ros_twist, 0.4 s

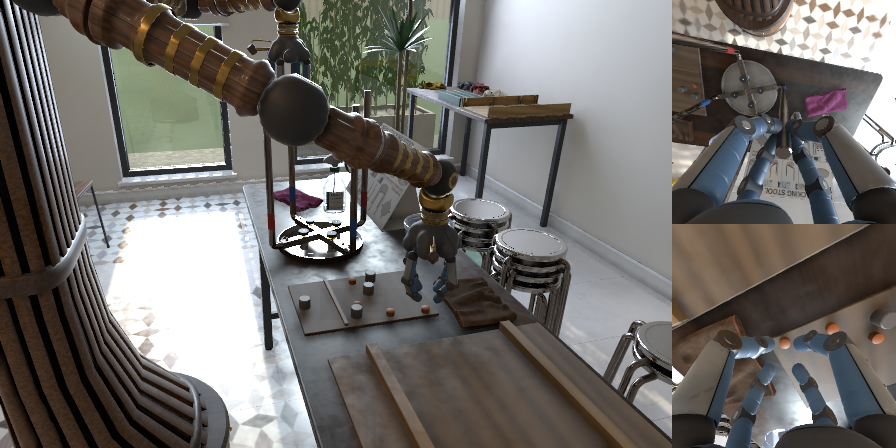R 783 -276 67, 0 0 -100, -34 94 0, 43, tips 0 -32 178, 32 0 179, 0 31 179, -32 0 179. L 571 314 424, 0 0 -100, -82 57 0, 14, tips 0 16 179, 17 0 179, 1 -17 180, -17 0 179. Base. Camera 301 -1199 685, 24 88 -40, 96 -26 1

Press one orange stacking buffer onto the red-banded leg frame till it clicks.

right_twist: {linear: {x: 0.001, y: 0.000, z: -0.007}, angular: {x: 0.00, y: 0.00, z: 0.00}}
right_gripper: {position: 0.035}
right_thumb: {thumb_x: 0.000, thumb_y: 0.008, thumb_z: 0.002}
right_index: {index_x: -0.015, index_y: 0.000, index_z: 0.000}
right_middle: {middle_x: -0.001, middle_y: -0.013, middle_z: 0.000}
right_ring: {ring_x: 0.013, ring_y: 0.000, ring_z: 0.000}
left_twist: {linear: {x: 0.000, y: 0.000, z: 0.000}, angular: {x: 0.00, y: 0.00, z: 0.00}}
left_gripper: {position: 0.000}
left_thumb: {thumb_x: 0.000, thumb_y: 0.000, thumb_z: 0.000}
left_index: {index_x: 0.000, index_y: 0.000, index_z: 0.000}
left_middle: {middle_x: 0.000, middle_y: 0.000, middle_z: 0.000}
left_ring: {ring_x: 0.000, ring_y: 0.002, ring_z: 0.002}
cmd_vel: {linear: {x: 0.000, y: 0.000}, angular: {z: 0.000}}
